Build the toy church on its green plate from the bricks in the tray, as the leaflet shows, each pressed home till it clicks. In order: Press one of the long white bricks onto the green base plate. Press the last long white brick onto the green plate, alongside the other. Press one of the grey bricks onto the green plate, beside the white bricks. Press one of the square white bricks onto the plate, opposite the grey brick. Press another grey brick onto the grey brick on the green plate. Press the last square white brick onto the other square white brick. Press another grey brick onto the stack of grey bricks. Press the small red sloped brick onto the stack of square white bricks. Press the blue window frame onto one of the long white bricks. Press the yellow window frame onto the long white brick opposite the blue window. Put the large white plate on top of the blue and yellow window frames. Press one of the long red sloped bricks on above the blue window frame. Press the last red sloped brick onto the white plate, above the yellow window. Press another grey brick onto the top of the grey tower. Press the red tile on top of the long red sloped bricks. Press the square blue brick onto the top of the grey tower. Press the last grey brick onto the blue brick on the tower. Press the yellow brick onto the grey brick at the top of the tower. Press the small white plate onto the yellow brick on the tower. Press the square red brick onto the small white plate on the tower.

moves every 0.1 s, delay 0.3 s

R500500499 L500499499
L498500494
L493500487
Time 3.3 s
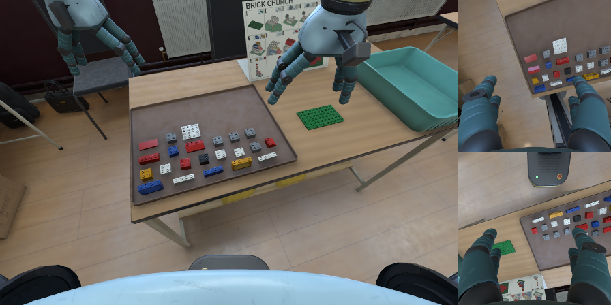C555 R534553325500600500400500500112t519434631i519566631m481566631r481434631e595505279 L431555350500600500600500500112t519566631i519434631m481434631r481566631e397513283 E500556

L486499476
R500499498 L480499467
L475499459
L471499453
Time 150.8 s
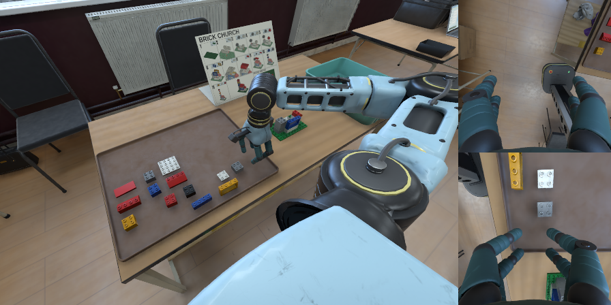C549 R515612347500600502447499585036t519474631i519526631m481526631r481474631e589547322 L376556237500600500572500569112t519566631i519434631m481434631r481566631e393527167 E456550

R472505466e472506521
R479506475e476503516
R486505484
hold
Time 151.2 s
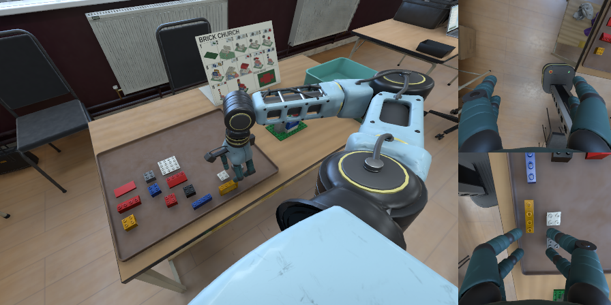C549 R502614332500600501449500586036t519474631i519526631m481526631r481474631e579550332 L376556237500600500572500569112t519566631i519434631m481434631r481566631e393527167 E456550

R498501496
hold
R501500499500500500500
hold
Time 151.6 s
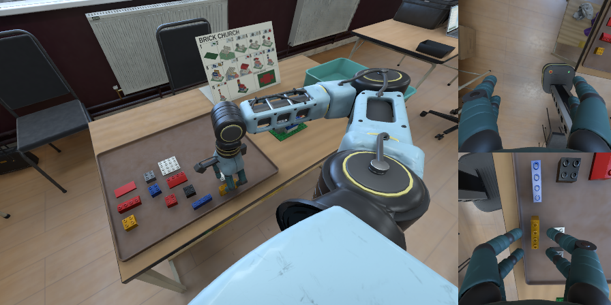C549 R497616327500600500449500586036t519474631i519526631m481526631r481474631e573551336 L377557237500600500572500569112t519566631i519434631m481434631r481566631e393527167 E456550

R501501500t500504501i500495500m500495500r500505500
R501507501
R501513501t500504500i500495500m500495500r500505500
R501516501t500506500i500495500m500495500r500505500
R501516500t500506500i500495500m500495500r500505500
R501513500i500495500m500495500r500505500
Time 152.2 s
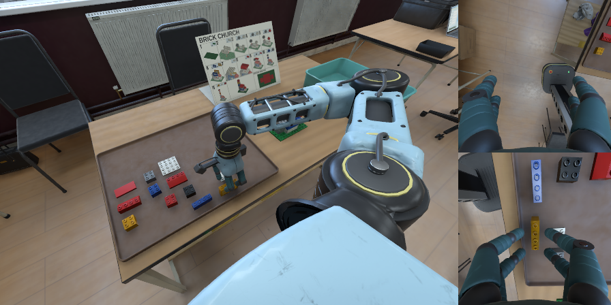C549 R497617327500600500449500586029t519477631i519522631m481523631r481478631e572551336 L376557237500600500572500569112t519566631i519434631m481434631r481566631e393527167 E456550

R501511499t500505500i500495500m500495500r500505500
Rt500506500i500495500m500495500r500505500
Rt500506500i500495500m500495500r500505500
Rt499500500i500499500m500499500r500502500
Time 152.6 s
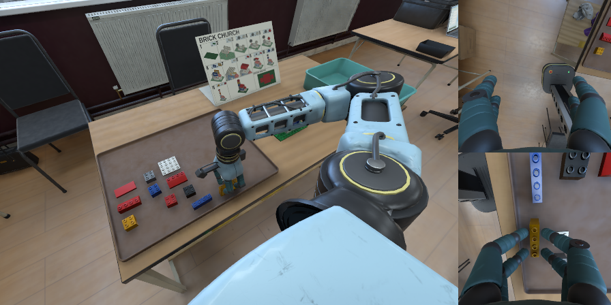C549 R497623327500600500449500586016t519484631i519516631m481517631r481484631e571553336 L376557237500600500572500569112t519566631i519434631m481434631r481566631e393527167 E456550

Rt499512494i500481491m500482491r500517492
Rt500524486i500465478m500465478r500533479
R501499500t500531479i500456465m500456465r500542466
R501493500t500530481i500457466m500458467r500541467
R501486500t500528482r500540468
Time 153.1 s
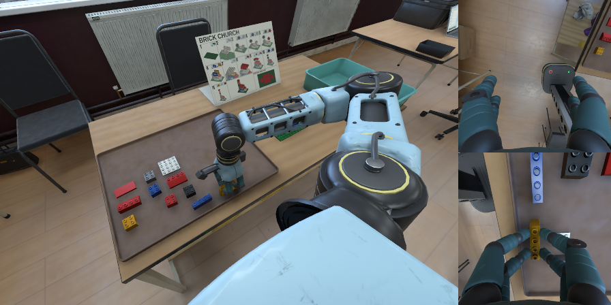C549 R497624327500600500449500586010t518487631i519514631m481514631r481487631e571553336 L376557237500600500572500569112t519566631i519434631m481434631r481566631e393527167 E456550

R501479499
R501476499r500540469
R500481499
hold
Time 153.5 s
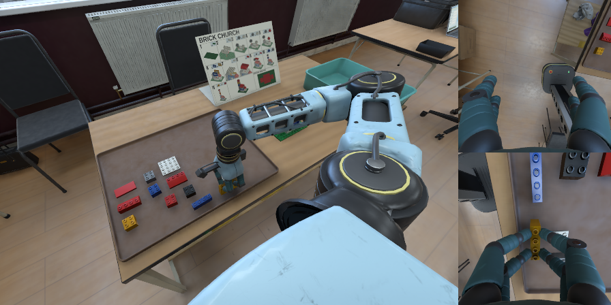C549 R497621327500600500449500586008t519489630i519514631m481513630r481488630e572553336 L376557237500600500572500569112t519566631i519434631m481434631r481566631e393527167 E456550

hold
hold
hold
hold
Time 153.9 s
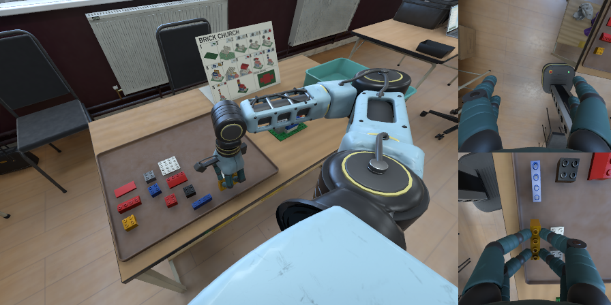C549 R497615327500600500449500586008t519489630i519514631m481513630r481488630e573551336 L376557237500600500572500569112t519566631i519434631m481434631r481566631e393527167 E456550

hold
R502500500
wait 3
R505496505t500528483i500457465m500458466
R510492513
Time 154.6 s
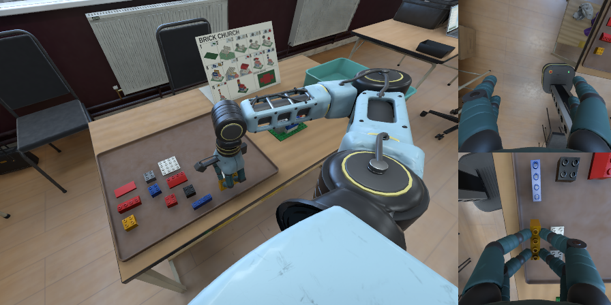C549 R497615327500600500449500586008t519489630i519514631m481513630r481488630e573551336 L376557237500600500572500569112t519566631i519434631m481434631r481566631e393527167 E456550

R519490525
R526490535
R533490543
R537490549501499500500
R539489552
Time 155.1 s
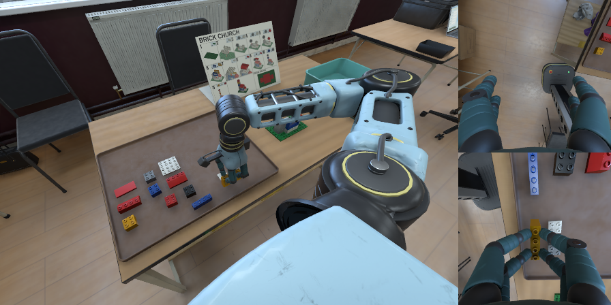C549 R500613331500600500449500586008t519489630i519513631m481513630r481488630e576550333 L377557237500600500572500569112t519566631i519434631m481434631r481566631e393527167 E456550

R540489553502499500500
R540489553502499500500e513499487
R540489553e509501491
R540489553501499500500e505501495
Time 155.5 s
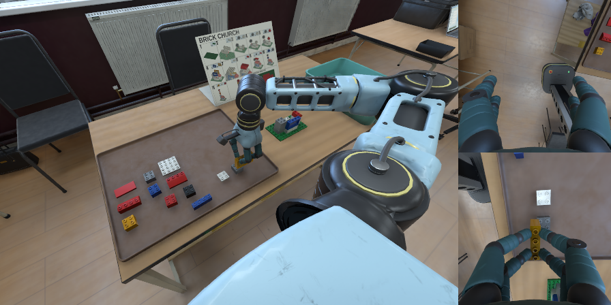C549 R512610347500600500448500585008t519489630i519513631m481513630r481488630e585548326 L376557237500600500572500569112t519566631i519434631m481434631r481566631e393527167 E456550

R540489553501499500500e501500499
R539489552502499500500e498500503
R539489552502499500500e495501506
R539489553
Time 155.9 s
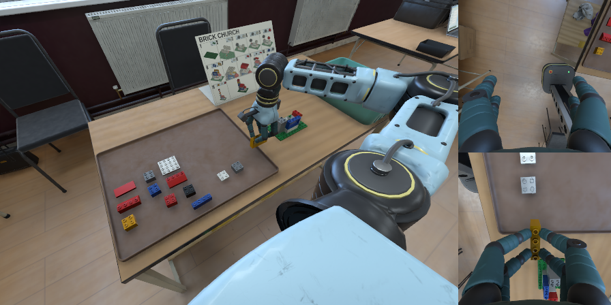C549 R525606366499600501447499585008t519489630i519513631m481513630r481488630e589547322 L376556237500600500572500569112t519566631i519434631m481434631r481566631e393527167 E456550

R539490553502499499500
R539492553502499499500t500527484i500456464
R539497552502498499500
R535509547
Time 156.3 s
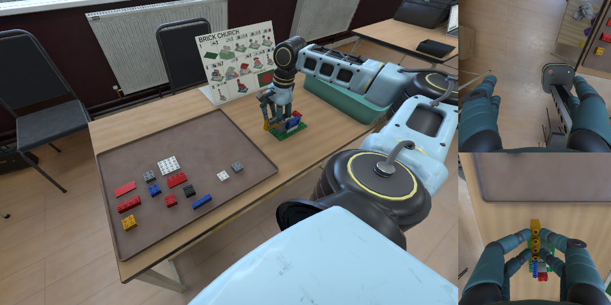C549 R539602384498600501446498584008t519489630i519514631m481513630r481488630e588547323 L376556237500600500572500569112t519566631i519434631m481434631r481566631e392527167 E456550

R530521540
R520531526502500499500
R511535514
R504531505
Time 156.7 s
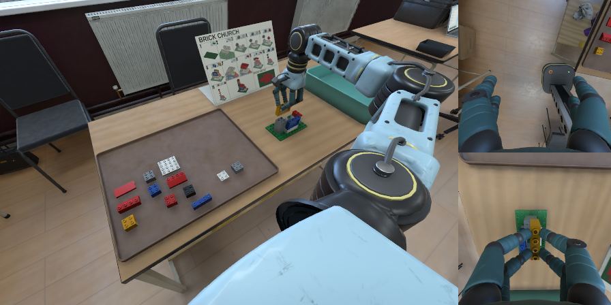C549 R553602403498600502444497583008t519489630i519513631m481513630r481488630e579548331 L376556237500600500572500569112t519566631i519434631m481434631r481566631e392527166 E456550

R500525500
R499519500t500523485i500466472m500458467r500540468
hold
hold
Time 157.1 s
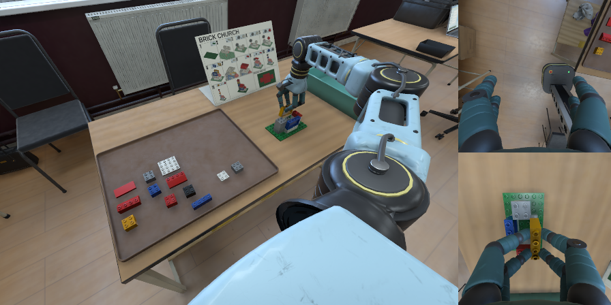C549 R557613409498600502444497583000t519494628i519505628m481513630r481488630e576550334 L376556237500600500572500569112t519566631i519434631m481434631r481566631e392527167 E456550

hold
hold
R498495499
R496486498
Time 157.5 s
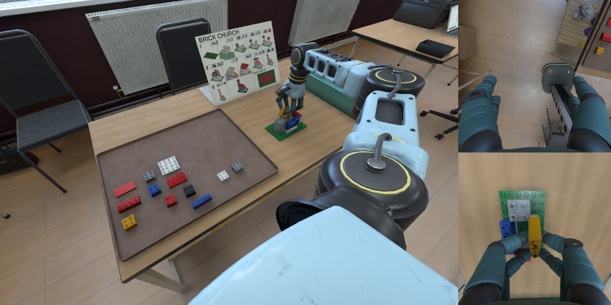C549 R557615409498600503445496583000t519495627i519506628m481513630r481488630e576550334 L376556237500600500572500569112t519566631i519434631m481434631r481566631e392527167 E456550

R489475494502500498500
R482468488504500495500
R472473481507500491500
R464483477509500487500
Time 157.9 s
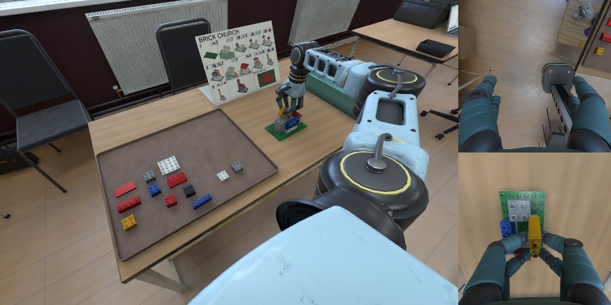C549 R557614409498600503444497583000t519495627i519506628m481513630r481488630e576550333 L376556237500600500572500569112t519566631i519434631m481434631r481566631e392527167 E456550

R460494476510501485500
R460502476511501484500
R461510476511501484500
R464516477511501483500
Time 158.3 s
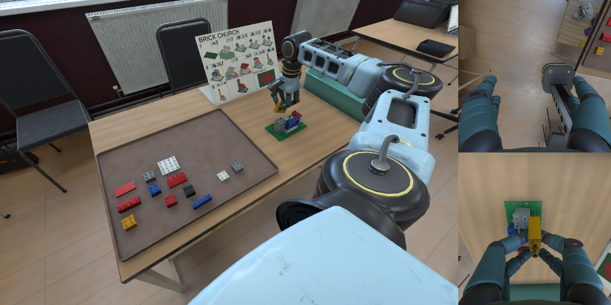C549 R549605404507599510444496583000t519495627i519506628m481513630r481488630e580548331 L376556237500600500572500569112t519566631i519434631m481434631r481566631e392527167 E456550

R468524479511501484500e479507516
R473531483510501485500e475508516
R482535488508500488500e478509513
R490536493505500492500e482508510
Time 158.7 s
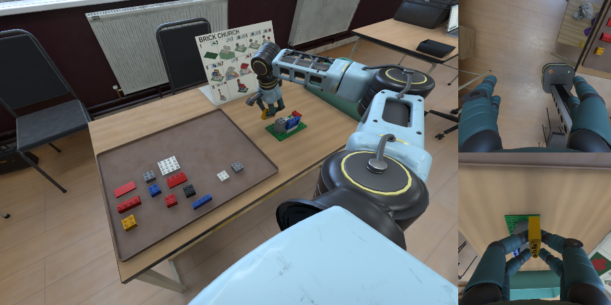C549 R536607396527594522444496583000t519495627i519506628m481513630r481488630e577549332 L376556237500600500572500569112t519566631i519434631m481434631r481566631e393527167 E456550

R496531496
R499523498
R500514498
hold
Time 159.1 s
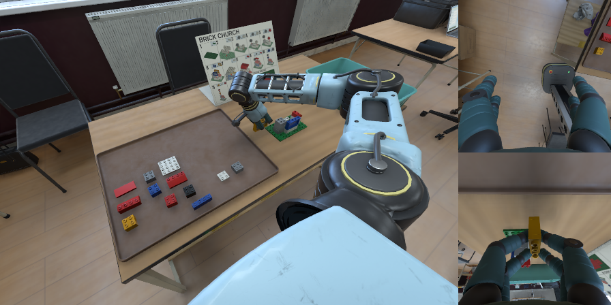C549 R529619392541586531445497583000t519495627i519506628m481513630r481488630e570552337 L377556237500600500572500569112t519566631i519434631m481434631r481566631e393527166 E456550

hold
hold
hold
R501501500500500502500
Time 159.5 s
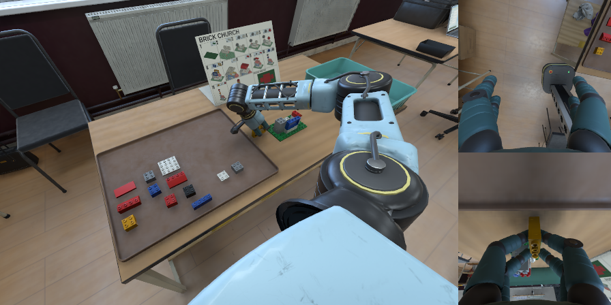C549 R529625392542585531445497583000t519495627i519506628m481513630r481488630e568554338 L377556237500600500572500569112t519566631i519434631m481434631r481566631e393527166 E456550

R502503501499500503500
R502504500
R501504500
hold
R500501499
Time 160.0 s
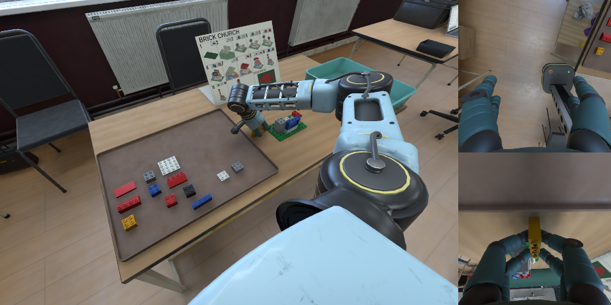C549 R529626392541586531445496583000t519495627i519506628m481513630r481488630e569554338 L377556237500600500572500569112t519566631i519434631m481434631r481566631e393527166 E456550

hold
hold
Rt500517490i500473481m500466477r500533477
Rt500506497i500490495m500487494r500513494
Rt500499500i500501500m500501500r500499500
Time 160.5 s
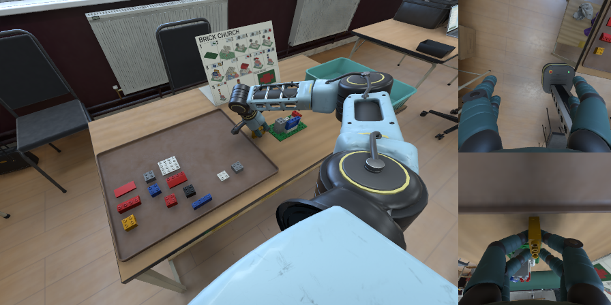C549 R529627392540587531445496583000t519494628i519506628m481513630r481488630e569554338 L377556237500600500572500569112t519566631i519434631m481434631r481566631e393527167 E456550

Rt500497500i500503500m500503500r500497500
Rt500495500i500504500m500504500r500495500
Rt500483502i500516501m500513500r500486500
Rt500483502i500517502
Rt500488502m500507500r500492500
Ri500507501
Rt500498501i500503501
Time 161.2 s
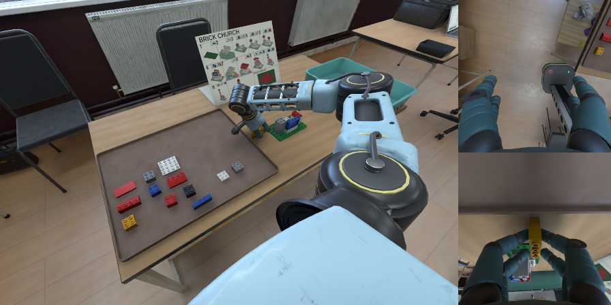C549 R529627392540586531445496583009t519487628i519512629m481519631r481482630e569554338 L377556237500600500572500569112t519566631i519434631m481434631r481566631e393527166 E456550

R501499499499500501500r500500501
R501496500495500506500
R501493500491499511500
R502491500488499515500
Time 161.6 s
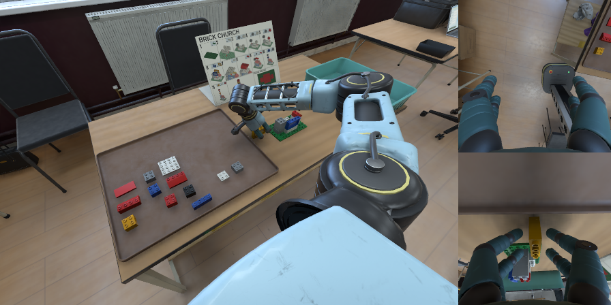C549 R529627392540586531445496583035t519475630i519525630m481526631r481474630e569554338 L377556237500600500572500569112t519566631i519434631m481434631r481566631e393527166 E456550

R502491500487499517500
R502491501487500517500
R502490501487500517500
R502490501487500517500
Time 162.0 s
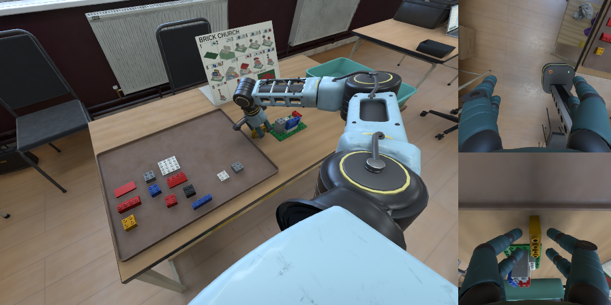C549 R529626392531592523444498583036t519474631i519526631m481526631r481474631e572553336 L377556237500600500572500569112t519566631i519434631m481434631r481566631e393527166 E456550

R501491500487499517500
R501494500491499512500
hold
hold
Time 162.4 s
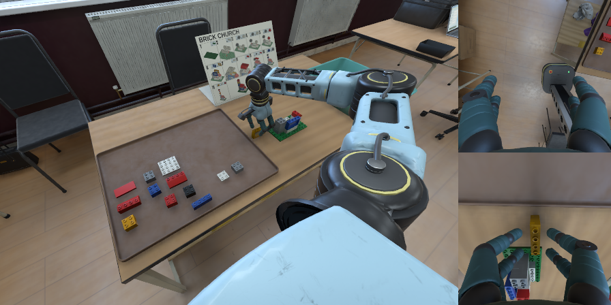C549 R529623392511599508445499583036t519474631i519526631m481526631r481474631e575551334 L376556237500600500572500569112t519566631i519434631m481434631r481566631e393527166 E456550

R500499499500500501500
hold
hold
R501502499t500504500i500496500m500496500r500506499
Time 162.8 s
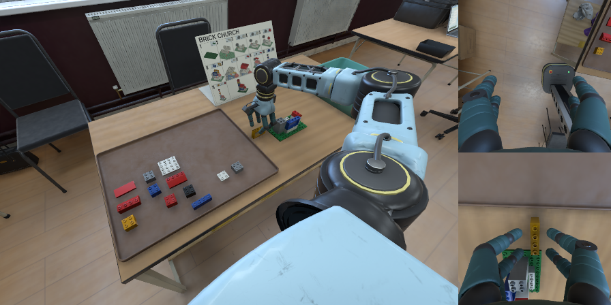C549 R529621392501600500444500583036t519474631i519526631m481526631r481474631e576551334 L376556237500600500572500569112t519566631i519434631m481434631r481566631e393527166 E456550

R501504499r500506499
R500506499t500504500i500496500m500496500r500505500
R500505499t500504500i500496500m500496500r500504500
R500504499t500504500i500496500m500496500r500504500
R500503499t500504500i500496500m500496500r500505500
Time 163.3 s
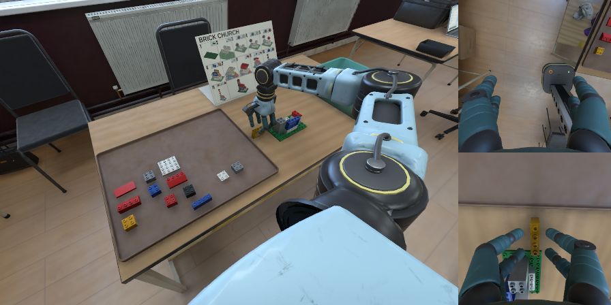C549 R529622392500600500444500583031t519477631i519524631m481524631r481477631e576551334 L376556237500600500572500569112t519566631i519434631m481434631r481566631e393527166 E456550

Rt500504500i500496500m500496500r500504500
Rt500504500i500496500m500496500r500504500
Rt500504500i500496500m500496500r500504500
Rt500504500i500496500m500496500r500504500
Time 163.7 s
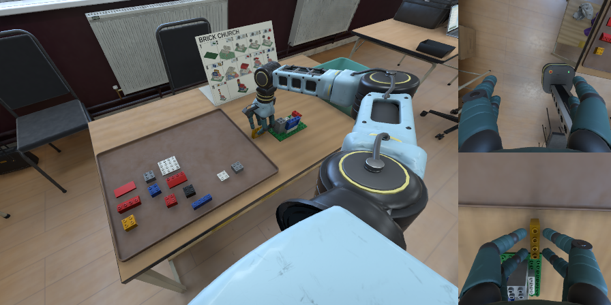C549 R529624392500600501444500583022t519481631i519519631m481520631r481482631e575551334 L376556237500600500572500569112t519566631i519434631m481434631r481566631e393527166 E456550

Rt500504500i500496500m500496500r500504500
R501498499t500505498i500492497m500492497r500508497
R501493499t500516492i500474487m500474487r500526486
R501486500t500526484i500461472m500461472r500539472
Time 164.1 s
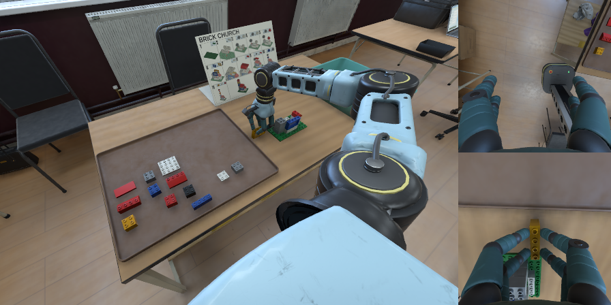C549 R529624392500600501444500583013t519486631i519515631m481516631r481486631e575551334 L376556237500600500572500569112t519566631i519434631m481434631r481566631e393527166 E456550

R500478499t500528482i500458467m500458468r500541467
R500475499
R500481499
Rr500540468
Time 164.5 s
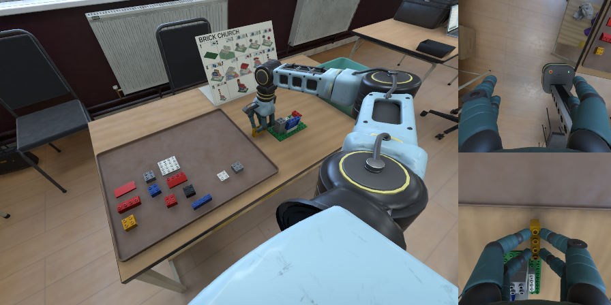C549 R529621392500600501444500583009t519489629i519514630m481513630r481489630e576551333 L376556237500600500572500569112t519566631i519434631m481434631r481566631e393527166 E456550

hold
hold
hold
R505492502
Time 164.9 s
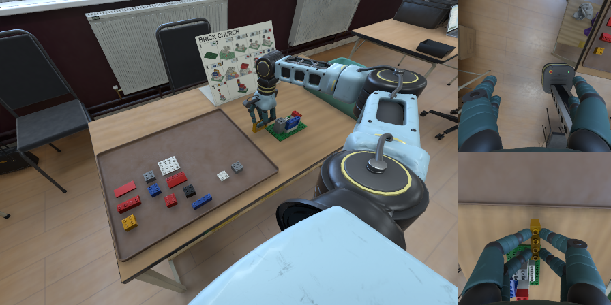C549 R529616392500600501444500583008t519489629i519514630m481513630r481489630e577550333 L376556237500600500572500569112t519566631i519434631m481434631r481566631e393527167 E456550

R511485506
R521480513
R530480519501500500500
R540485525
R546490529502501500500
